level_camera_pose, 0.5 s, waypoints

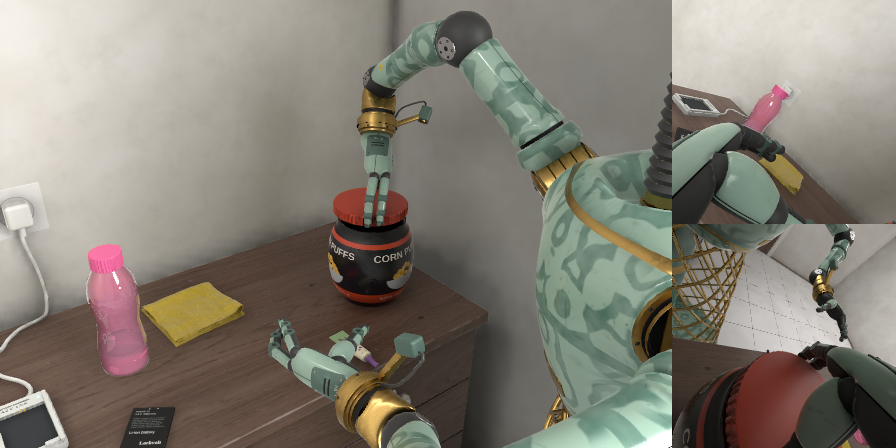R 72 435 906, 1 100 5, -15 5 -99, 81, tips 5 -19 98, 18 110 90, 0 109 94. L -18 459 609, 5 9 99, 100 0 -5, 81, tips 13 11 103, 17 -87 105, 3 -90 105. Camera 599, 0 46 89, 100 0 0
R518609477501600505485505401081t500500500i500500500m500500500 L496615402505509599600500495081t500500500i500500500m500500500

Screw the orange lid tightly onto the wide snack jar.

R519612477503600508485508401081t499514505m501488505 Li500499500
